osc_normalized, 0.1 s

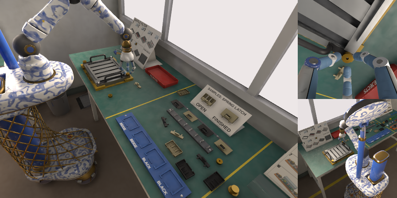R 564 -61 65, 1 -1 -100, 100 3 1, 31, tips 0 -24 147, 20 12 147, -20 12 147. Base. Camera 147 -963 677, 42 63 -66, 85 -52 6

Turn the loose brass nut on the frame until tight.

[0.000, 0.000, -0.005, -0.012, 0.008, 0.345, 0.57, 0.000, 0.000, 0.000, 0.000, 0.000, 0.000, 0.000, 0.000, 0.000, 0.000, 0.000, 0.000]
